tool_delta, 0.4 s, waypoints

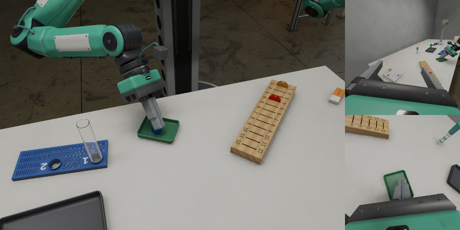R -54 452 442, 35 76 -55, -44 -38 -81, 0. L 499 244 603, -51 10 -86, -81 27 51, 110. Camera 485, -3 69 72, 100 4 0

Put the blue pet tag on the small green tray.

R500501501500500500512 L500500500
